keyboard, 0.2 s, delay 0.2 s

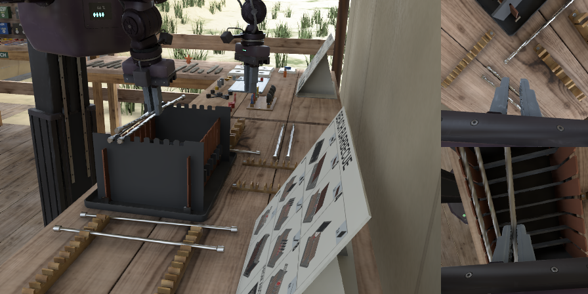R -151 264 979, 7 97 22, 94 1 -33, 7. L 90 255 1195, 0 100 0, -48 0 88, 14. Base. Camera 457, 1 34 94, 100 -2 0

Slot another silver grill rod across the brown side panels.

R> w2 q1 x7
